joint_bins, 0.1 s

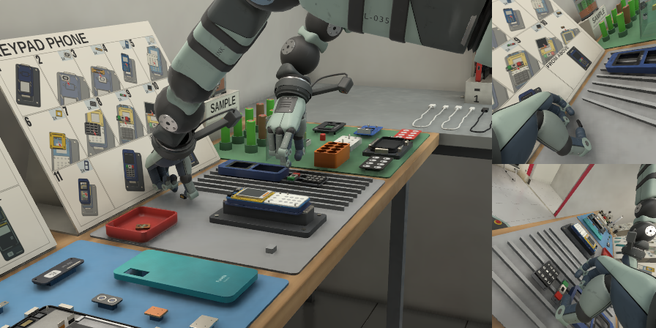R joints 110 36 50 90 28 -38 -111, 491 -124 31, -7 1 -100, -3 100 1, 22, tips 13 16 90, 14 64 92, 5 37 62, -8 33 56. L joints 108 7 29 72 1 -10 -24, 624 23 4, -12 -25 -96, -91 42 0, 16, tips 14 -20 90, 14 -60 92, 5 -37 62, -8 -34 55. Torso joints 620. Base. Camera 62 909 354, 43 -86 -28, -90 -44 -2

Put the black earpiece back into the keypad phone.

128 128 128 128 128 128 128 70 128 128 128 128 128 128 128 128 128 128 128 128 127 128 128 128 128 128 128 47 128 129 128 128 128 128 128 128 128 128 128 128 128 128 128 128
